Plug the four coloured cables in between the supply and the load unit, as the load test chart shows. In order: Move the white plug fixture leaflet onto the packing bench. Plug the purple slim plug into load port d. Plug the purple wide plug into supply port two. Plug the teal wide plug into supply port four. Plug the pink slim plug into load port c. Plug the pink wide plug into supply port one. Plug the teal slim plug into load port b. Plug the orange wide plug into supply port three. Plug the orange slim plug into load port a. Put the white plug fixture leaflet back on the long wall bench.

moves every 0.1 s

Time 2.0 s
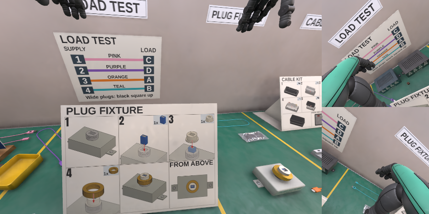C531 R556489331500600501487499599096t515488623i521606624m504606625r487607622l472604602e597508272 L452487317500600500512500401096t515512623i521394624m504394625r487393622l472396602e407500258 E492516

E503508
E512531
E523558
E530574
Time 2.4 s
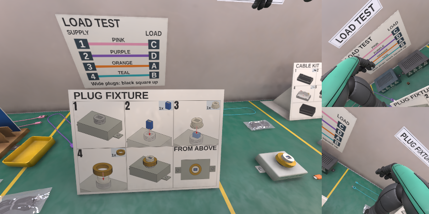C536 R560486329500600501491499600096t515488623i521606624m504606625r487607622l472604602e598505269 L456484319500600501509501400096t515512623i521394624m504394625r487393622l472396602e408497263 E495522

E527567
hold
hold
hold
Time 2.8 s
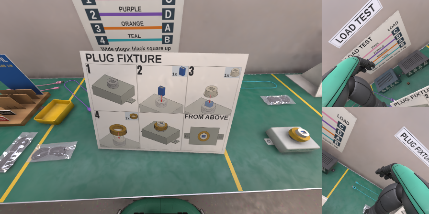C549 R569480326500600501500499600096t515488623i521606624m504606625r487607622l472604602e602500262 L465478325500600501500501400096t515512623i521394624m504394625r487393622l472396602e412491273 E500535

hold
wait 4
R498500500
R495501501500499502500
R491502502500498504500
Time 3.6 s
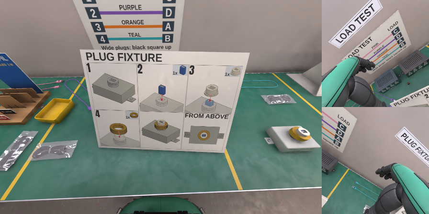C550 R569481326499600501500499600096t515488623i521606624m504606625r487607622l472604602e602500262 L465478325500600501499501400096t515512623i521394624m504394625r487393622l472396602e412491274 E500535

R487504504500498505500e500501501
R483505505500497506500e501500499
R479506505499497509500e501502500
R475507504499496511500e502504500
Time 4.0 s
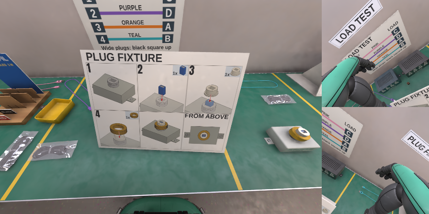C550 R561483328489599500496500600096t515488623i521606624m504606625r487607622l472604602e602500263 L465478326500600501499501400096t515512623i521394624m504394625r487393622l472396602e412491274 E500535

R471508504498496513500e501503501
R468509504497496515500e502504500
R464509502495496518500e502504500
R461509500493496521500e503504499
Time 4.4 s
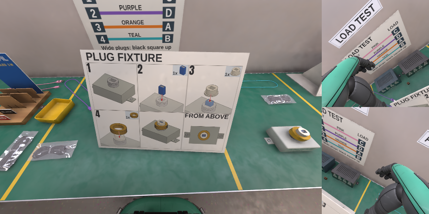C550 R547486329469595494489503599096t515488623i521606624m504606625r487607622l472604602e603502263 L465478325500600501499501400096t515512623i521394624m504394625r487393622l472396602e412491274 E500535

R458508498491497523500e503506500
R457506496489498526500e504506499
R456504495485499528500e503506500
R457501494482500530500e503506500
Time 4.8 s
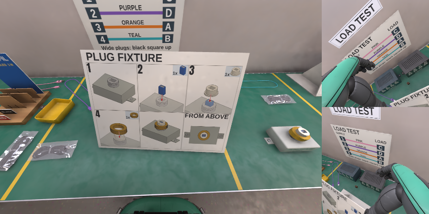C550 R528489327439576478483514598096t515488623i521606624m504606625r487607622l472604602e604504263 L465478326500600501499501400096t515512623i521394624m504394625r487393622l472396602e412491274 E500535

R459498494478502532500e503507501
R463494496474504533500e504509500
R468491499470506535500e504506499
R474489505466508536500e504506499
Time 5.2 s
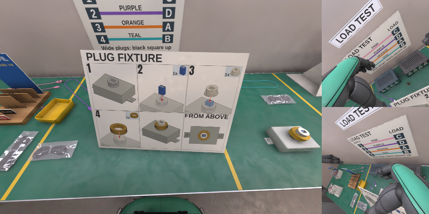C550 R511485325412529463475538589096t515488623i521606624m504606625r487607622l472604602e605507263 L465478326500600501499501400096t515512623i521394624m504394625r487393622l472396602e412491274 E500535

R481488513461510536500e504508499
R488491521457511536500e503509501
R497497531453514536500e504510500
R506504541449516536500e504508498
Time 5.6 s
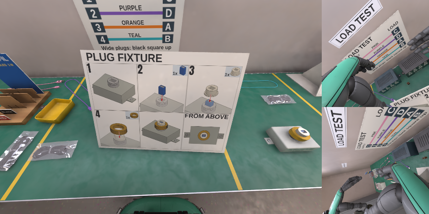C550 R505479334410462481458568561096t515488623i521606624m504606625r487607622l472604602e606510263 L465478326500600501499501400096t515512623i521394624m504394625r487393622l472396602e412491273 E500535

R513518549444518536500e504508498
R516534554439520536500e503509499
R509546549437520534500e498504503
R494550534440517530500
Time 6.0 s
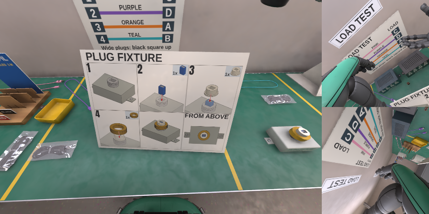C550 R511490358444435551430571513096t515488623i521606624m504606625r487607622l472604602e607513264 L465478326500600501499501400096t515512623i521394624m504394625r487393622l472396602e412491274 E500535

R478541515449512525500
R470527503458510522500
R473508501465513523500e480484513
R489483507473520526500e483485510
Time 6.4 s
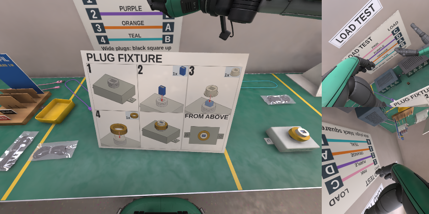C550 R502503364475468591409541489096t515488623i521606624m504606625r487607622l472604602e601509269 L465478326500600501499501400096t515512623i521394624m504394625r487393622l472396602e412492274 E500535

R516457515483526530500e487489507
R543439518490531532500e493493503
R563434515494533533500e498498501
R573439508495533533500e499500501
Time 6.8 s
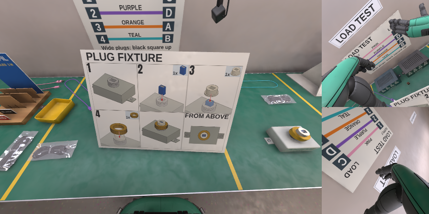C550 R519482371525487596403497525096t515488623i521606624m504606625r487607622l472604602e597506271 L465478326500600501499501400096t515512623i521394624m504394625r487393622l472396602e412491274 E500535

R577448499495532534500e499500501
R577459490494531536500e500502501
R575470484493530536500e499501501
R570482478492529536500e498498501
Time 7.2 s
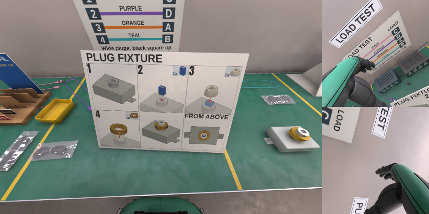C550 R552467367563520576435459564096t515488623i521606624m504606625r487607622l472604602e597506271 L465478326500600501499501400096t515512623i521394624m504394625r487393622l472396602e412491274 E500535

R558501477487526537500e496499503
R533525485479520537500e491492504 L500499499
R501547499473511531500e485490507
R477553508473504522500e481485507
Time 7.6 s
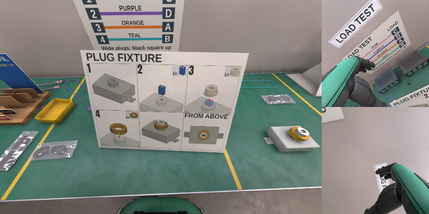C550 R565478361557569545479460589096t515488623i521606624m504606625r487607622l472604602e594504273 L465478325500600501499501400096t515512623i521394624m504394625r487393622l472396602e412492274 E500535

R468551509475501517500e480486507
R469545504478501515500e481486506
R473538500480502514500e483487503
R478532497482503514500e485488502
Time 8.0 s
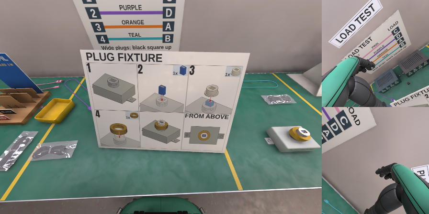C550 R552498362540590516487488598096t515488623i521606624m504606625r487607622l472604602e586498275 L465478325500600501499501400096t515512623i521394624m504394625r487393622l472396602e412491274 E500535

R480527496484504513500e485489502
R482522495486506512500e486490501
R485516495487507512500e486490501
R487511494489507511500e488490500
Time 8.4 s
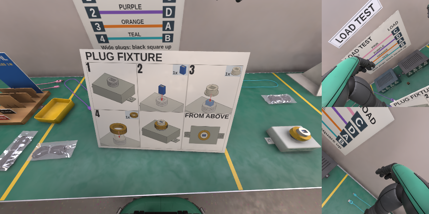C550 R544508359523597493496508600096t515488623i521606624m504606625r487607622l472604602e580493275 L465478325500600501499501400096t515512623i521394624m504394625r487393622l472396602e412491273 E500535

R489508494491506510500e489491501
R491506495492506509500e490493500
R492503496493506508500e490493500
R493501497494506507500e492495499
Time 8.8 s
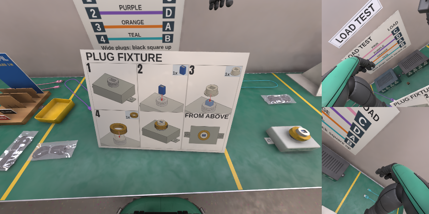C550 R539511357509597479502520598096t515488623i521606624m504606625r487607622l472604602e576490275 L465478325500600501499501400096t515512623i521394624m504394625r487393622l472396602e412491274 E500535

R494500497496505506500e494495500
R495500497497504505500e495495499
R496499498497504504500e495497499
R497498498498503503500e496498501
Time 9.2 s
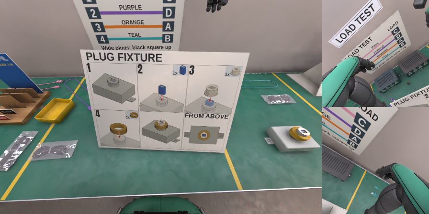C550 R536511355500596474507526596096t515488623i521606624m504606625r487607622l472604602e573488275 L465478325500600501499501400096t515512623i521394624m504394625r487393622l472396602e412491274 E500535

R498499499
R499499499499501501500
hold
R500500500500500500500
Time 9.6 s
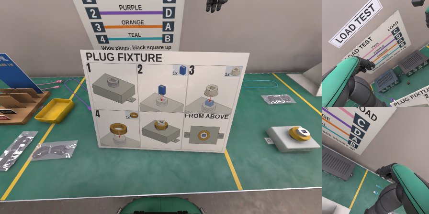C550 R536511355497596472509528596096t515488623i521606624m504606625r487607622l472604602e572488275 L465478325500600501499501400096t515512623i521394624m504394625r487393622l472396602e412491274 E500535

R500500500
hold
hold
Ri501500500r500495501
Rm501500500r500472499l501485506
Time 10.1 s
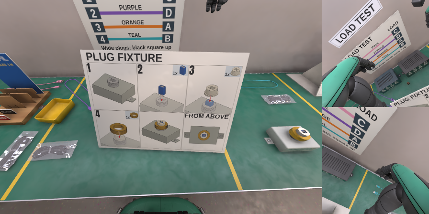C550 R536511355498596472508528596096t515488623i521606624m504606625r488604622l472604602e573488275 L465478325500600501499501400096t515512623i521394624m504394625r487393622l472396602e412491274 E500535

Ri502500500m502500500r501440477l505454502
Ri502500500r502440452l507436478
Rr504464447l506451454
Rr503491466l504479458
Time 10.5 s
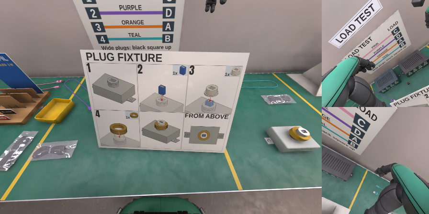C550 R536511355498596473508528596096t515488623i524605624m506606625r490539573l478537574e573488275 L465478325500600501499501400096t515512623i521394624m504394625r487393622l472396602e412491274 E500535

Rr500500487l500500478
Rr500501497l500502493
Rl501501496
Li499500500m500513500r500505501
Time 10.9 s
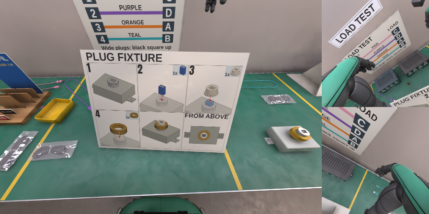C550 R536511355498596473508528596096t515488623i524605624m506606625r490540566l478539561e573488275 L465478325500600501499501400096t515512623i521394624m504394625r487393622l472396602e412491274 E500535

Li497500500m500539491r500528499l501515506
Li495500500m501557468r501560478l505546502
Li495500500m502547453r502560452l507564478
Lm502524459r503536447l506548454
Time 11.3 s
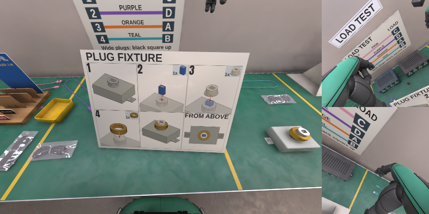C550 R536511355498596472508528596096t515488623i524605624m506606625r490540566l479539559e573488275 L465478325500600501499501400074t515512623i517395624m505450597r488451602l475441604e412491274 E500535

Lr502509465l503521458
Ll500500478
Ll501500495
Lr500500499l501500498
Ll501500498
hold
